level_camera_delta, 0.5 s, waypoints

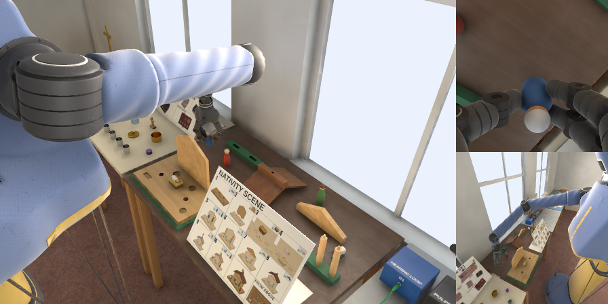R -89 969 1408, 4 99 11, -93 0 37, 23, tips 0 -21 176, 15 24 178, -15 25 178. Base. Camera 1048, 0 60 80, 100 1 0

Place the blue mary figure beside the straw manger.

R407366441499501501485t500514495i500490497m500488496 B500500500
